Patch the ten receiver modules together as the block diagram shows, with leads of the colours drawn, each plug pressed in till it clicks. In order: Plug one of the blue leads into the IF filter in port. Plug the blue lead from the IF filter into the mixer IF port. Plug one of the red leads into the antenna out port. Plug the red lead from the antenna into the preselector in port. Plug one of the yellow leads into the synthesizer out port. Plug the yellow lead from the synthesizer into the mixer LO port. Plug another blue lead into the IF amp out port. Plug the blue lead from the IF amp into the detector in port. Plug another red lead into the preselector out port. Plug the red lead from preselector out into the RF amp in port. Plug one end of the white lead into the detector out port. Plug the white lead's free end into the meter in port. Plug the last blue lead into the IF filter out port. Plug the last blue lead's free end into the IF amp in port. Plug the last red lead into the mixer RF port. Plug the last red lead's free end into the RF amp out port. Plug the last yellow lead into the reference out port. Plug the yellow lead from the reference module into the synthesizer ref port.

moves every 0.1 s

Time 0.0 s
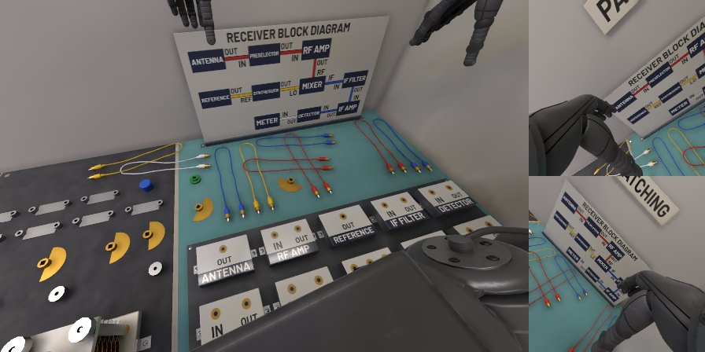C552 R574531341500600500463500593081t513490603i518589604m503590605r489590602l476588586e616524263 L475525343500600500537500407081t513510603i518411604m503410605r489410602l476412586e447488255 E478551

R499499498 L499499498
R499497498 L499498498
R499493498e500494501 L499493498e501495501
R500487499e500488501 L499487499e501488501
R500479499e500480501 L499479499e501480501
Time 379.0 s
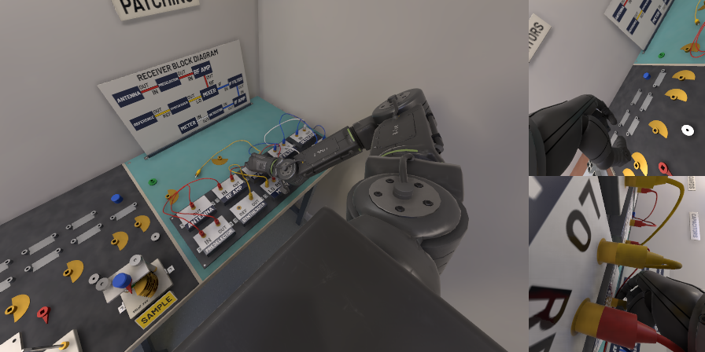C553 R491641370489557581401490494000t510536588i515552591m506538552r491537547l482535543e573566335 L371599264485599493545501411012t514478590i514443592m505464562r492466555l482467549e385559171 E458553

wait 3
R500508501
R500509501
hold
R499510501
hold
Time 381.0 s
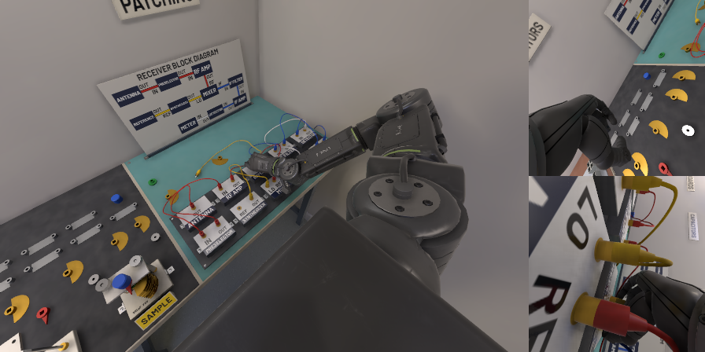C554 R493640369489557582401490493014t515521591i514559592m505537561r492534556l482533549e575565333 L371599263485599493545501411012t514478590i514443592m505464562r492466555l482467549e386559170 E458553

R501500500i500499500l500500501
R501499499i500498500m500499503l500500501
R501496496r500500499
R501492494499500500500
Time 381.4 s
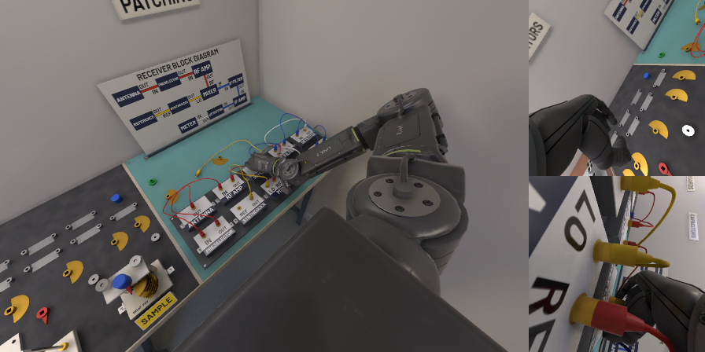C554 R493639368489557582401490494013t514522591i514558592m505536564r492534556l482533550e576565333 L371599263485599493545500411012t514478590i514443592m505464562r492466555l482467549e386559170 E458553

R501485489498500500500i500498499
R500477487496500499500m500500499
R495467487490501497500
R489458491484501495500
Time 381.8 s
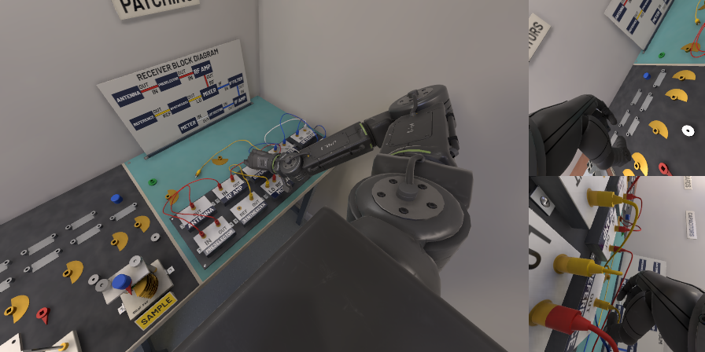C554 R492632365491562578400491495012t514522591i514557591m505536563r492534555l482533550e579562331 L371599263485599493545501411012t514478590i514443592m505464562r492466555l482467549e386559170 E458553

R481453496477502494500m500501499
R473452500472503494500
R462457502470504497500e475479519
R451466502471505500500e460479526
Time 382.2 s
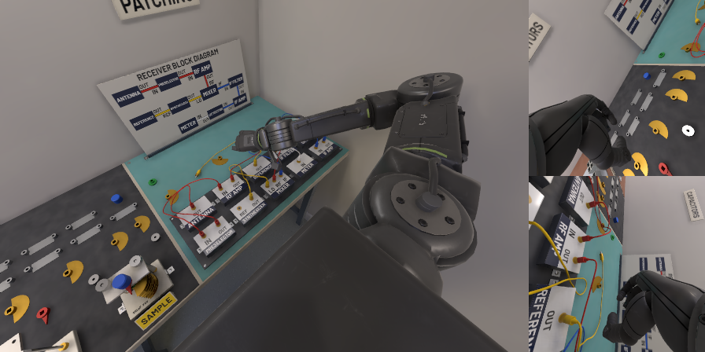C554 R483618364497583556400496501012t514522591i514557591m505537562r492534555l482533550e578556332 L371599263484599493545501411012t514478590i514443592m505464562r492466555l482467549e386559170 E458553

R441480501477506506500e449486528
R433494500483508512500e444497526 Le500502501
R429507498486509516500
R429517498486509516500
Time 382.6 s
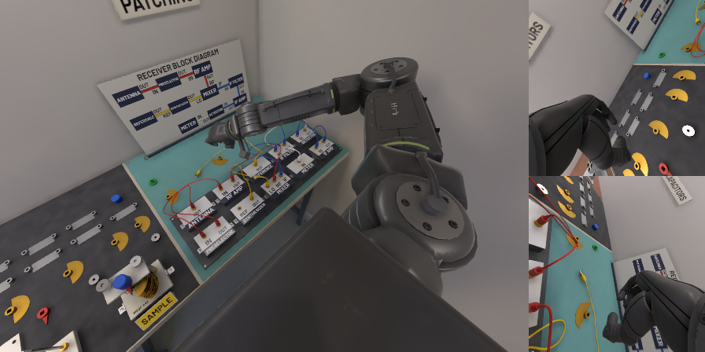C554 R461616364491592538402486511012t514522591i514557591m505537562r492534555l482533550e561553341 L372600263485599493545501411012t514478590i514443592m505464562r492466555l482467549e386559170 E458553

R434529498480509510500
R440538498475508502500
R451546499473508494500
R461549500475507488500
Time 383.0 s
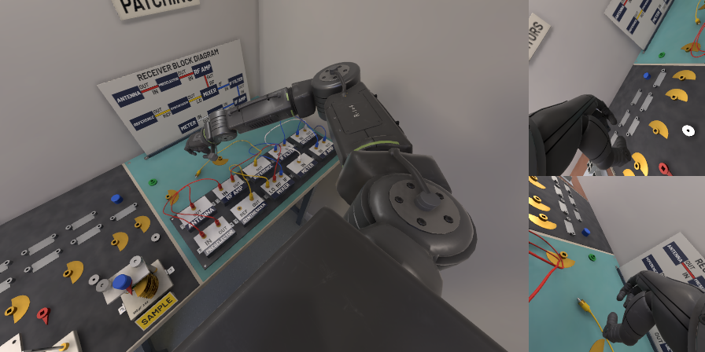C554 R443627363490598516403487522012t514522591i514557591m505537562r492534555l482533550e539557345 L372600263484599493545501411012t514478590i514443592m505464562r492466555l482467549e386559170 E458553

R474545500482506490500e441508496
R485538499490504494500
R494528499
R499519499
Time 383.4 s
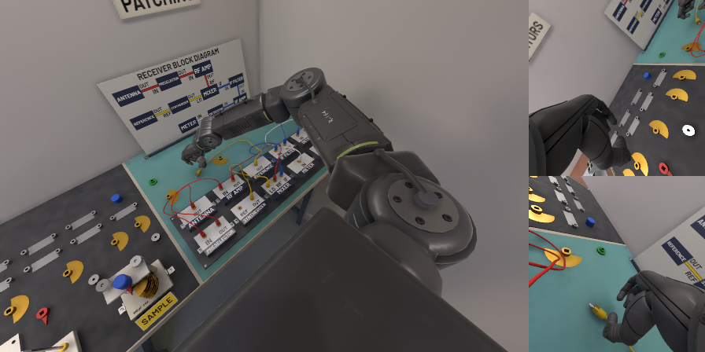C554 R436641363500600500404500528012t514522591i514557591m505537562r492534555l482533550e524560343 L372599263485599493545501411012t514478590i514443592m505464562r492466555l482467549e387559170 E458553

R502512499
hold
hold
hold
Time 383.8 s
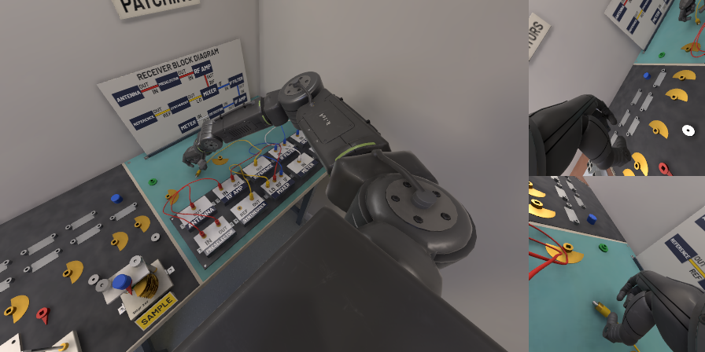C554 R436643363500600501404500528012t514522591i514557591m505537562r492534555l482533550e523562343 L372599263485599493545501411012t514478590i514443592m505464562r492466555l482467549e387559170 E458553

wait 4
R502500499
hold
hold
hold
R501504498499499500500
R501508498499498500500
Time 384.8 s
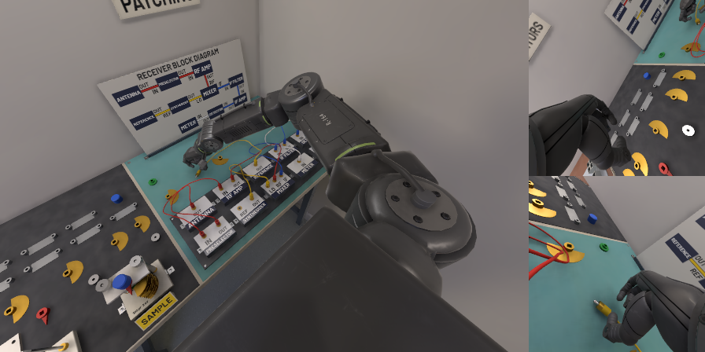C554 R437644362500600500404500528012t514522591i514557591m505537562r492534555l482533550e523562343 L372599263485599493545501411012t514478590i514443592m505464562r492466555l482467549e386559170 E458553

R500512498
R500512498500498500500
R500512498
R501510498
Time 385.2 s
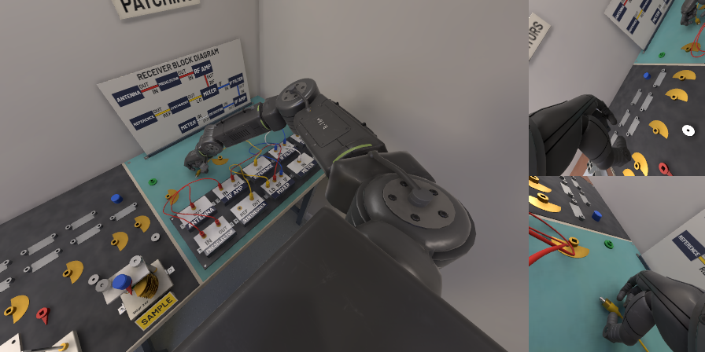C554 R436648362500600500403500526012t514522591i514557591m505537562r492534555l482533550e521565342 L372599263485599493545501411012t514478590i514443592m505464562r492466555l482467549e387559170 E458553

R501507499
R501505499
hold
hold
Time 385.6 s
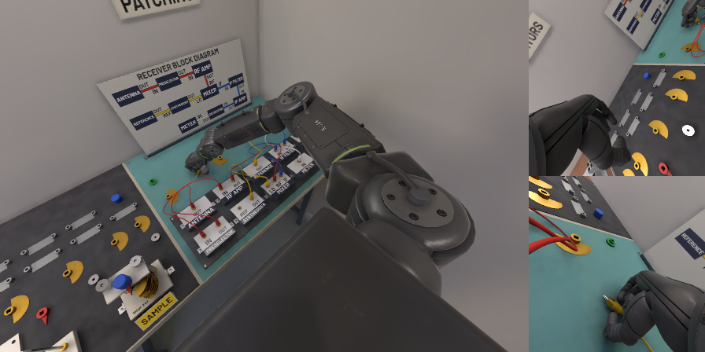C554 R436650362500600500403500526012t514522591i514557591m505537562r492534555l482533550e521566342 L372599263485599493545501411012t514478590i514443592m505464562r492466555l482467549e387559170 E458553

hold
Rt500503500i500498500
Rt500505500i500496501
Ri500495501
Ri501495500
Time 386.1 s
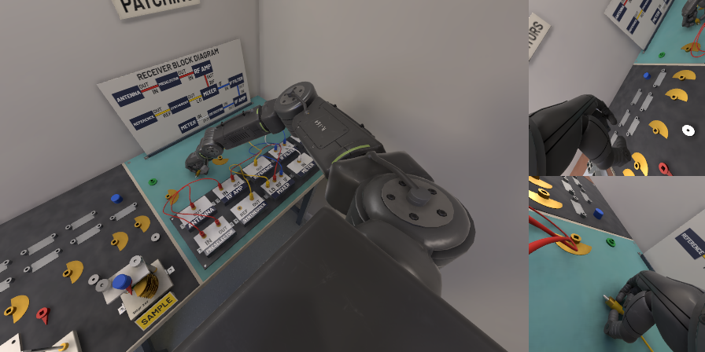C554 R436650362500600500403500526006t514526591i515553592m505537562r492534555l482533550e521567342 L372599263485599493545501411012t514478590i514443592m505464562r492466555l482467549e387559170 E458553

Rt500502500i501494500
Ri501494500
Rt500502500i500494500
Rt501503497i501495496
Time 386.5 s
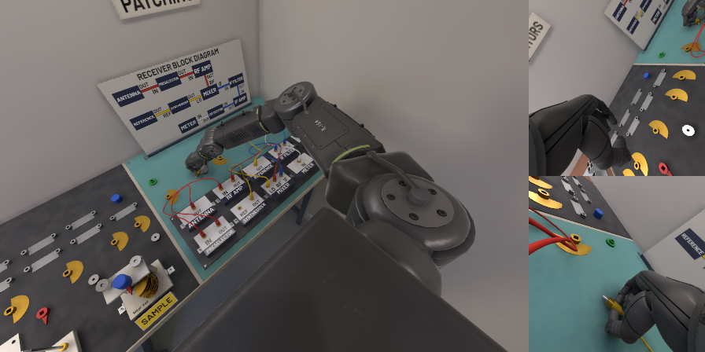C554 R436650362500600500403500526003t514527591i515548593m505537562r492534555l482533550e521566342 L372599263485599493545501411012t514478590i514443592m505464562r492466555l482467549e386559170 E458553

Rt502514491i503486489m500500498r500500498l500500498
Rt503523484i505480482m500500497
Rt503524484i505479482r500500497l501500498
Rt504524485i505478482m500500497l501501498
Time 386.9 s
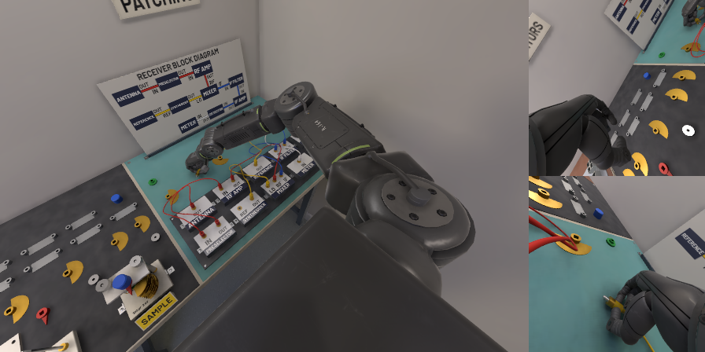C554 R436650362500600500403500526000t514530588i516547590m505537559r492534553l482533547e521567342 L372599263485599493545501411012t514478590i514443592m505464562r492466555l482467549e386559170 E458553

Rr500500498
Rm500500497r500500498l500500498
Rt505522485r500500498l500500498
hold
Rm500500498r500500498l500500498
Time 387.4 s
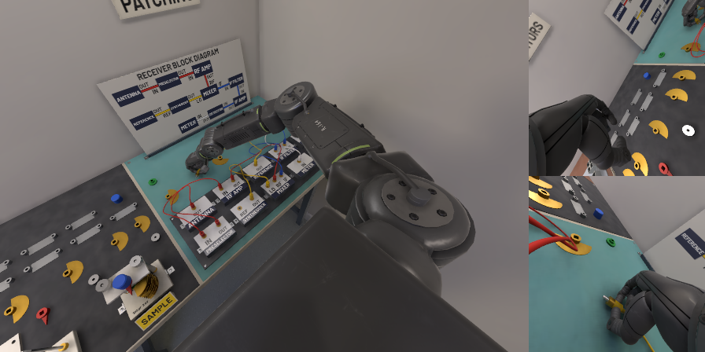C554 R436650362500600500403500526000t514530589i516547591m505537556r492534550l482534545e521567342 L372599263485599493545501411012t514478590i514443592m505464562r492466555l482467549e386559170 E458553

R501497500t504519488i505479484m500500498r500501498
R501494500t503517491i504481487m500500498l500501499
R501486502t503515492i504483488m500501498r500501499l500501499
R501478505t503514493i504483489r500501499
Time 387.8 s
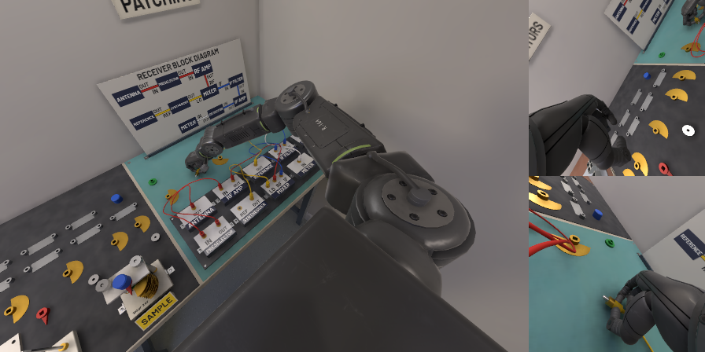C554 R436648362500600500403500526000t514530589i515547592m505537553r492535548l482535543e521566342 L372599263485599493545501411012t514478590i514443592m505464562r492466555l482467549e387559170 E458553

R502466509500499501500i504484489e506482504
R503454512501498502500t503513493i504485490
R505447514507498506500i503486490r499501499
R508445514515498514500t502512494i503486491
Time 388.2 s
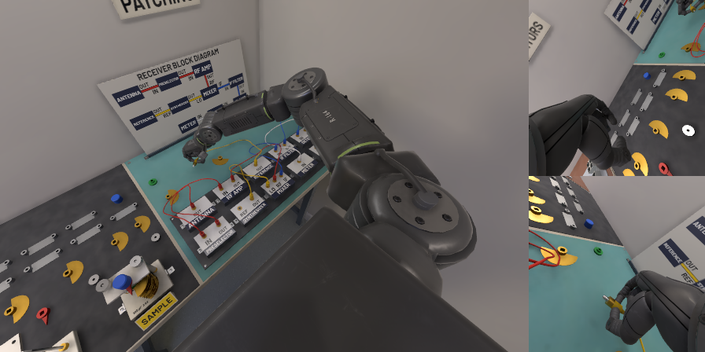C554 R437636366498600502403498524001t515529589i515547592m505538553r492535547l482535543e525559344 L372599263485599493545500411012t514478590i514443592m505464562r492466555l482467549e387559170 E458553

R510446511522498520500e549497503
R513440509522496519500
R516433509518494514500t502512495
R521426509512491506500
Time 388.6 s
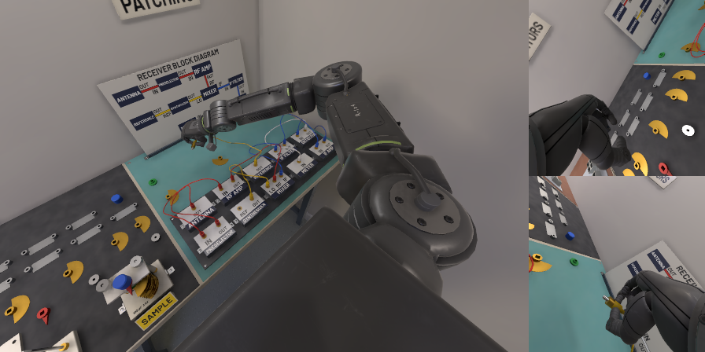C554 R439616371478595524405474517001t515529589i516547592m505538553r491536547l482535543e541556345 L372600263485599493545501411012t514478590i514443592m505464562r492466555l482467549e386559170 E458553

R525424506508488499500
R528428499506485495500
R531434490506482493500
R533449476507478491500
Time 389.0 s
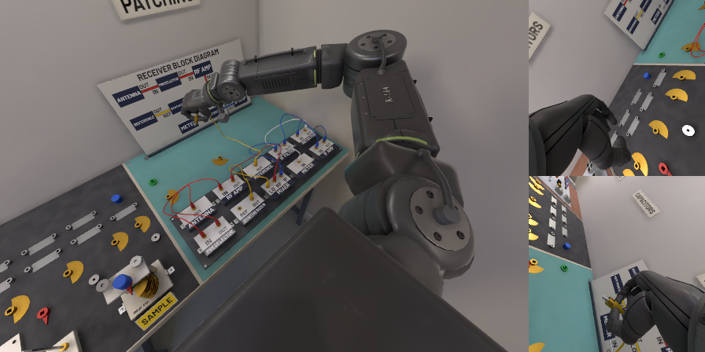C554 R448593372477593529403475501001t514529590i516547592m505538553r491536547l482535543e552542343 L372600263485599493545500411012t514478590i514443592m505464562r492466555l482467549e386559170 E458553

R535465463508474489500
R536484449508470488500e531498490
R536501439508468488500e529503490
R535516434506470490500e527506490
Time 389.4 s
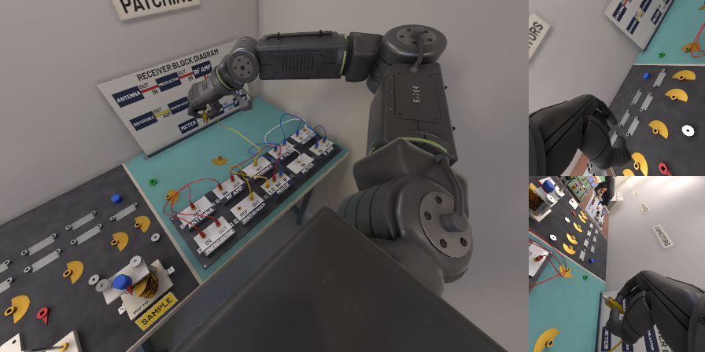C554 R458584361478592532404487474001t514529590i516547592m505538553r491536547l482535543e563541339 L372600263485599493545501411012t514478590i514443592m505464562r492466555l482467549e386559170 E458553

R533528435505474491500
R530540441507481495500
R526549448511488499500
R520554461516494506500
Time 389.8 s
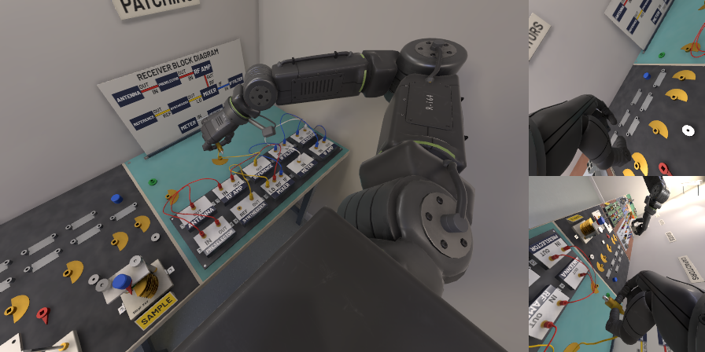C554 R469596339477591535415499447001t514529590i516547592m505538553r491536547l482535543e571545336 L372599263485599493545501411012t514478590i514443592m505464562r492466555l482467549e386559170 E458553

R513554474520498511500
R507553484522499514500e511535494 Le500499501
R505553488523500515500e506541494
R505553488523501515500e503546494
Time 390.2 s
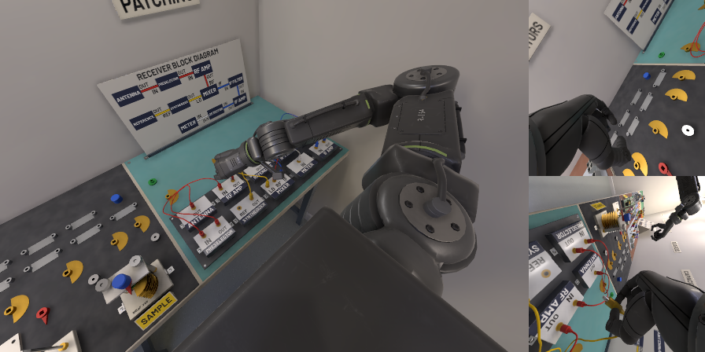C554 R472611334467579552416500446001t514529590i516547592m505538553r491536547l482535543e576555334 L371599263485599493545500411012t514478590i514443592m505464562r492466555l482467549e386559170 E458553

R509549482520501513500e502542493
R511543477516501511500
R511531478510501508500
R508520483
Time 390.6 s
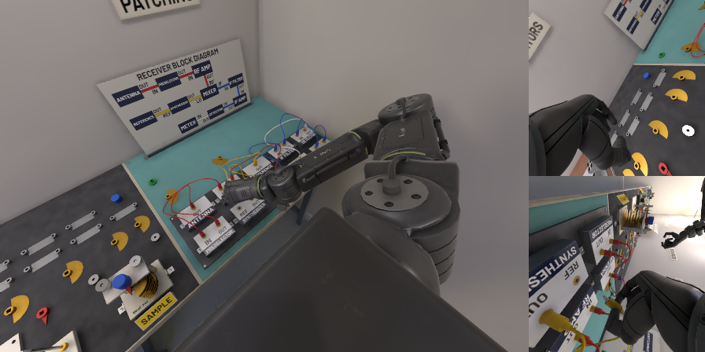C554 R475628327458560568415500447001t514529590i516547592m505538553r491536547l482535543e576568332 L371599263485599493545501411012t514478590i514443592m505464562r492466555l482467549e386558170 E458553

R505511491
hold
R501502498501500500500
hold
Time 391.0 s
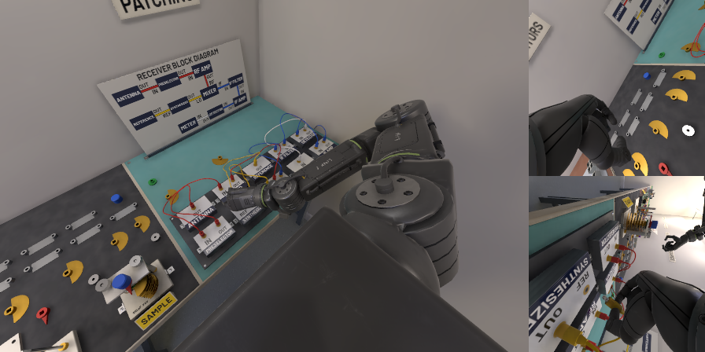C554 R476631325457558569415499448001t514529590i516547592m505538553r491536547l482535543e576570331 L371599263485599493545501411012t514478590i514443592m505464562r492466555l482467549e386558170 E458553

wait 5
R500499500
hold
hold
hold
R499507501
